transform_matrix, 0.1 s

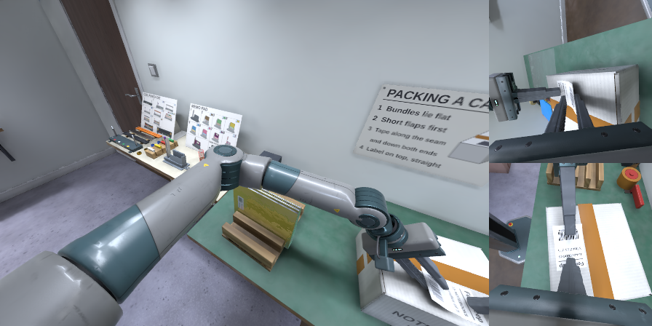R 337 -483 159, 22 37 -91, 86 -50 0, 0. L 366 -402 172, -20 -74 -65, 17 62 -76, 20. Base. Camera 139 10 639, 80 13 -59, 16 -99 0
right matrix: 0.454 0.865 0.217 0.337 0.783 -0.503 0.366 -0.483 0.425 0.004 -0.905 0.159; gripper: 0.000
left matrix: -0.964 0.170 -0.204 0.366 0.266 0.623 -0.736 -0.402 0.002 -0.764 -0.646 0.172; gripper: 0.020
base: 0.000 0.000 0.000

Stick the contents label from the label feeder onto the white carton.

right matrix: 0.453 0.865 0.215 0.337 0.783 -0.501 0.368 -0.482 0.426 0.002 -0.905 0.156
left matrix: -0.964 0.170 -0.204 0.368 0.266 0.622 -0.736 -0.396 0.002 -0.764 -0.645 0.173
